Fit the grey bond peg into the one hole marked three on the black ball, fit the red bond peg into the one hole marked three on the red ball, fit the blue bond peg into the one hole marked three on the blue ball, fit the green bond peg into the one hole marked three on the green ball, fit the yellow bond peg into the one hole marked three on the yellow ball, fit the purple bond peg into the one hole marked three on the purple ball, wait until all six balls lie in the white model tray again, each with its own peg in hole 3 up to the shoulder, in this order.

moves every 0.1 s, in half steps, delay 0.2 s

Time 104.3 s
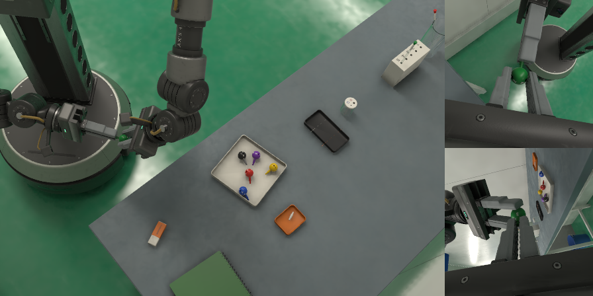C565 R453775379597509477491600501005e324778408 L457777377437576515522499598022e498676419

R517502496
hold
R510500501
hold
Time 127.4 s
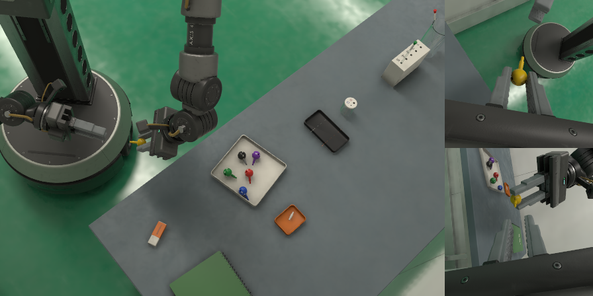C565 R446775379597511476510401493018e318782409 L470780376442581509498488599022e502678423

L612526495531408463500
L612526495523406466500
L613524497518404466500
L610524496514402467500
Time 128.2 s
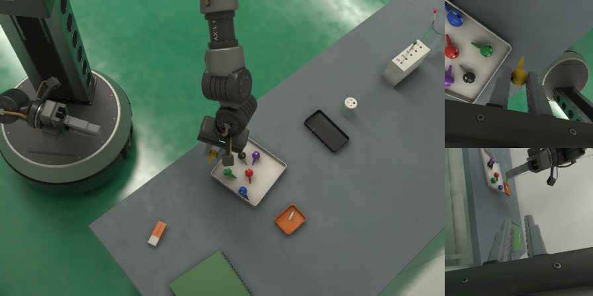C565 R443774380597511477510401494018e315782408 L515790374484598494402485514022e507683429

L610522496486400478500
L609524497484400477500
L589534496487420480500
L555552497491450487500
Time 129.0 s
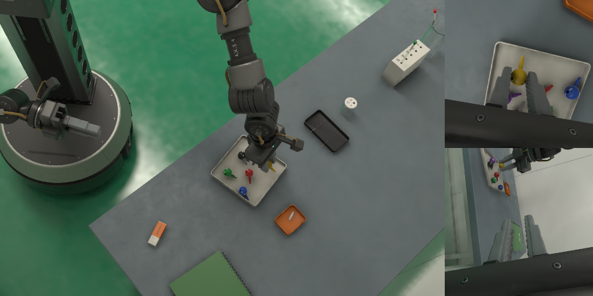C565 R443774380597511477510401494018e315782408 L550805373522597486443501418022e512701428

L497506499
hold
L500502500
hold
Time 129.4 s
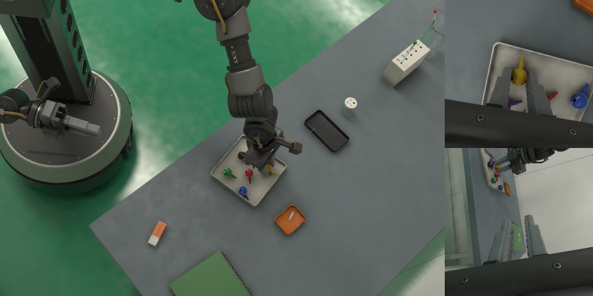C565 R443774380597511477510401494018e315782408 L550808373522597486443501418022e512702427

hold
L500502500500500500515
L500502500500500500508
hold
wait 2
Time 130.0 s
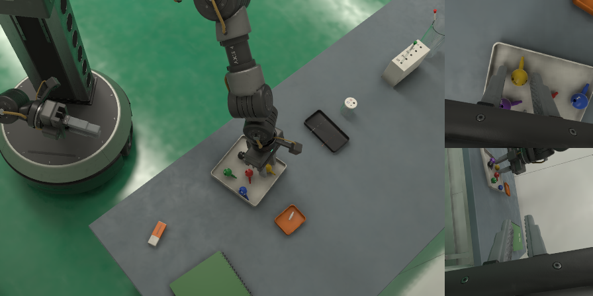C565 R443774380597511477510401494018e315782408 L550808373522597486443501418037e512702427

hold
L498494501
L498484501
L495468503498494501500
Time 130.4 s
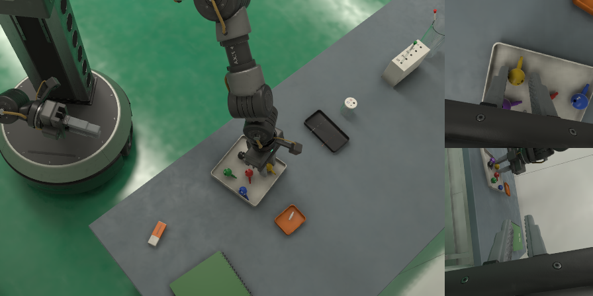C565 R443774380597511477510401494018e315782408 L550808373522597486442501418030e512702427

L491450508498484504500
L487450513497460509500
L487468516494430516500
L486488519493410522500
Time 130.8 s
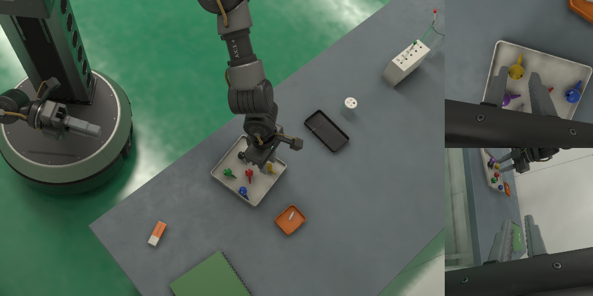C565 R443774380597511477510401494018e315782408 L549802374521597486446499416030e513699430

L486498519494402523500
L486498519496400522500
L484498520499398520500
L484496520501398519500
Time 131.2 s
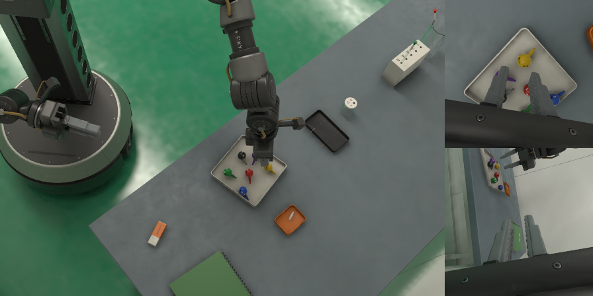C565 R443774380597511477510401494018e315782408 L547798377515599491500491400030e514699434

L484496520502398518500
L487498516503414515500
L492500513502436511500
L496500508502462506500
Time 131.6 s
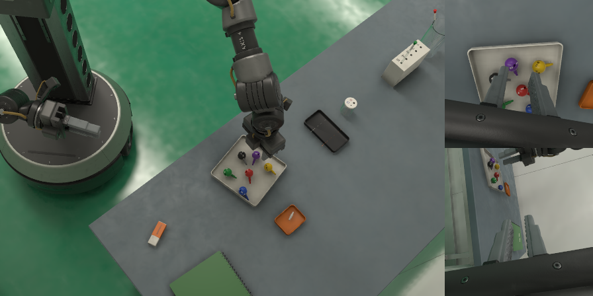C565 R443774380597511477510401494018e315782408 L544798381505600498567495426030e515702433

L497498502
hold
L497498499500500500500
hold
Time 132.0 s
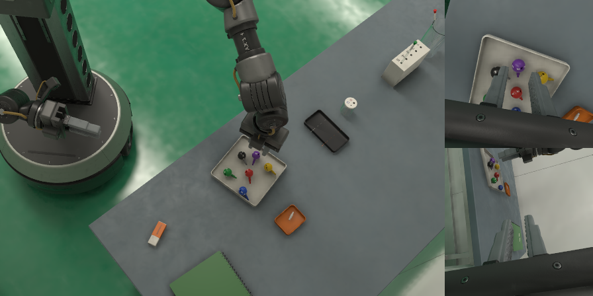C565 R443774380597511477510401494018e315782408 L543798383500600500587500450030e515703433

L501500502
L501502502
L500516500
L498532501500502500500
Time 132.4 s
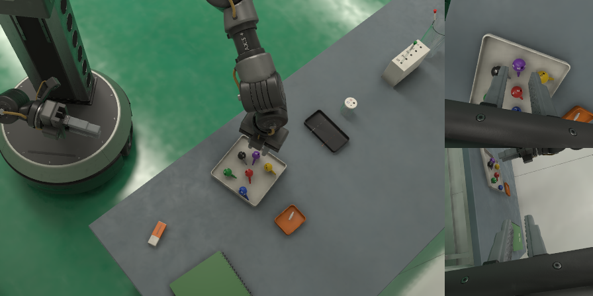C565 R443774380597511477510401494018e315782408 L543798383500600500587500450030e515703433

L498540501
L500540500
L500532500
L500522500
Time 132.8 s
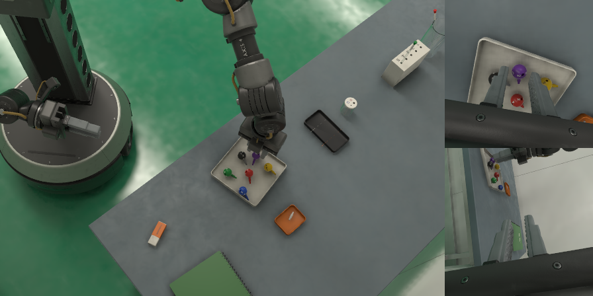C565 R443774380597511477510401494018e315782408 L542804383500600500586500450030e515705432

L498510501
hold
L498500501
hold
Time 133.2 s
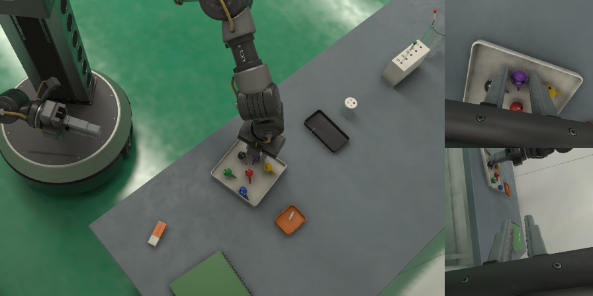C565 R443774380597511477510401494018e315782408 L542808383500600500586500450030e515707431

hold
L500498500500500500470
hold
hold
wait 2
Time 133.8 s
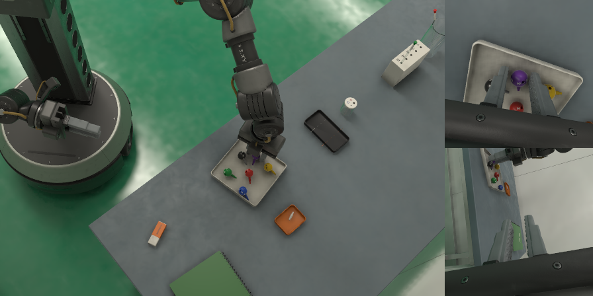C565 R443774380597511477510401494018e315782408 L542808383500600500586500450025e515707431

hold
R500500500498500501500 L500492500
R500500500492500503500 L500478500
R500498500479498504500 L490456499500504500500
R501498502465496509500 L474430498499512503500
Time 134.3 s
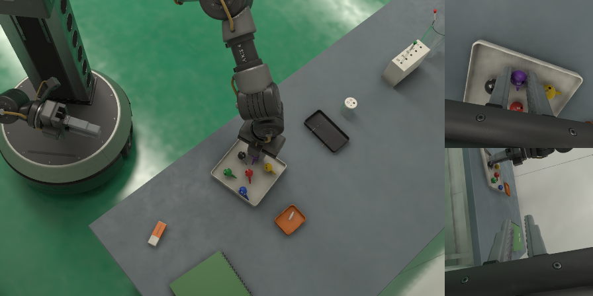C565 R443774380597511477510401494018e315782408 L543808383500600500586500450022e515707431

R503498501455494511500 L443426494499530510500
R503498501444494513500e495472474 L403440492499550517500
R503500498438494515500 L374460491500566522500e496466508
R504500499436492516500 L362468488498572523500
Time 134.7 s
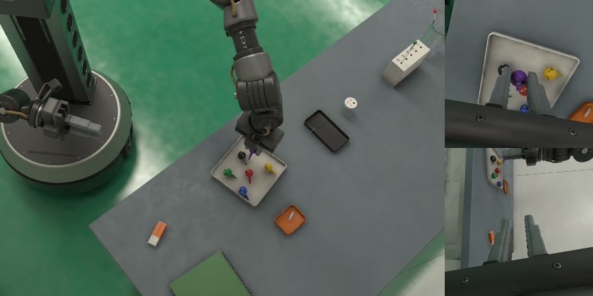C565 R444774380597511477515402516018e315779406 L537796382497600499581502442022e516702435

R504500499438492515500 L360470488497572524500
R504498499438494515500 L361470489493572526500
R504498499436494516500e502466477 L361468489490572528500
R504498499436494516500 L361468489486572529500
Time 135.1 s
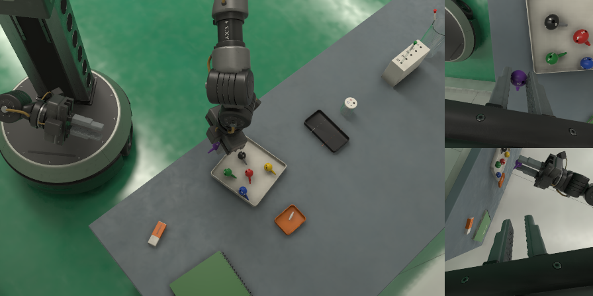C565 R445774380597511477522421557018e314773401 L511789380483599502545510411022e514696435

R504500499439494517500 L361468489483570528500
R506500501439494517500e506464479 L359468491483568528500
R504498499441494516500 L367470492483562526500
R504498499447494514500 L381476498486550522500
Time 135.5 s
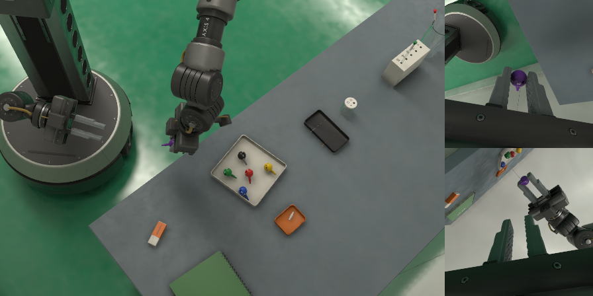C565 R446774380597511476526456586018e315767397 L484783377468594506495504400022e512691432

R503500501459494511500 L406482503491532516500
R503498501473496506500 L440490507497514509500
R500500500485498503500 L468494507
R500500500494500502500
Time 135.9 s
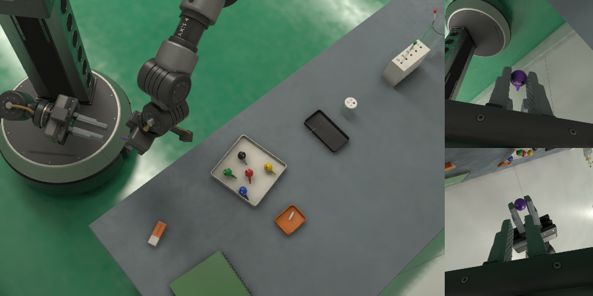C565 R447774380597511476525493597018e316761394 L460777377458590510461492408022e508687426

hold
R500500500
hold
hold
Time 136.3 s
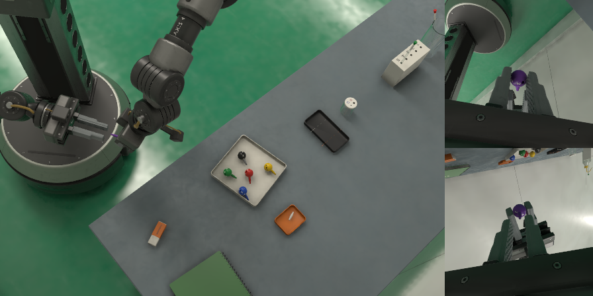C565 R447774379597511476524500597018e316760393 L456777377456589511460491409022e507687425

R507498500 L498500501
R516498499
R524498496e524490501
R526500495 L500500500
R520502494
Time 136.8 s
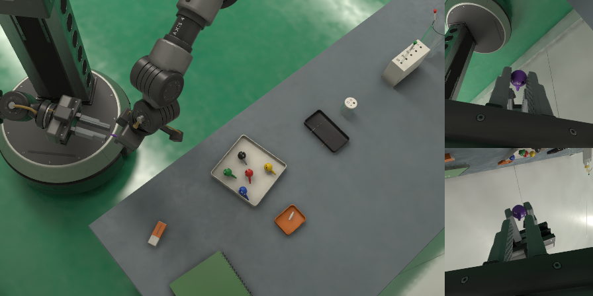C565 R449774379597511476524500597018e318760394 L456777377456589511460491409022e507687425

R515502497501502502500
R509500499
R503500501500500500500
R500500500
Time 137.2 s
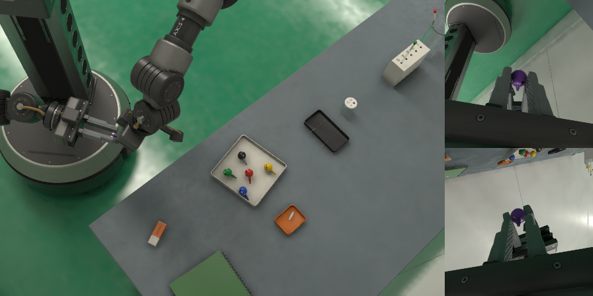C565 R453774378596511475525500597018e323759394 L456777377456589511460491409022e507687425

hold
hold
R500500500500500500482
hold
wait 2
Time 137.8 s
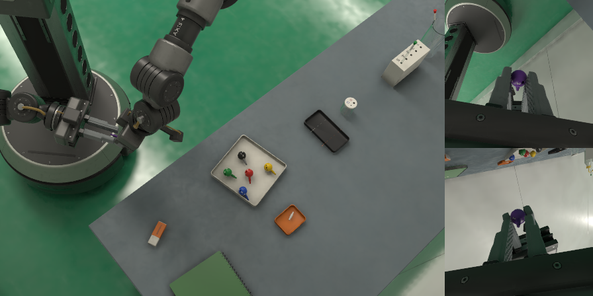C565 R453774378596511476524500597018e323759394 L456777377456589511460491409022e507687425

hold
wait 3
L500500500500502500514
L500500500500502500513
hold
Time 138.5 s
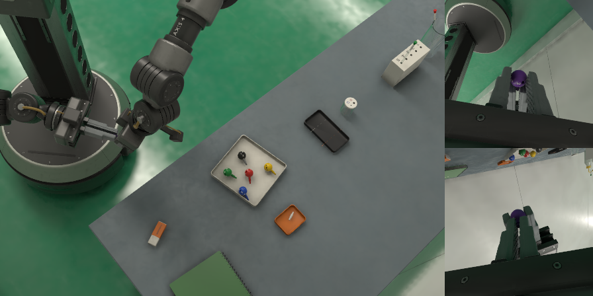C565 R453774378596511476524500597005e323759394 L456777377456589511460491409022e507687425

R498498501
hold
hold
R500500500488500503500 L498500501500498500500
R500500500468496509500 L498500501502496503500
